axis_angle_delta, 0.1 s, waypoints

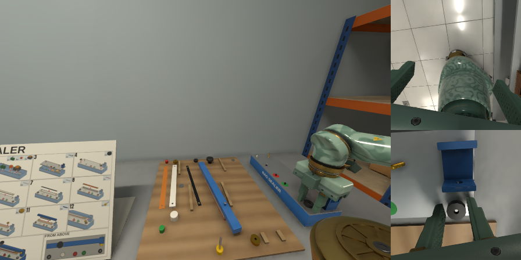R 178 -527 72, 1 0 -100, -87 49 -1, 31. L 330 350 63, -7 -1 -100, 49 -87 -3, 110. Base. Head -46 20. Camera 221 -67 424, 65 -67 -35, -72 -70 0

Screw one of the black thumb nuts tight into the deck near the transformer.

right position: -0.1 0.0 0.1; rotation: -0.04 -0.07 1.00 0.7
left position: 0.1 -0.1 0.0; rotation: 0.31 -0.95 -0.11 0.8
base: 0.0 0.0 0.0
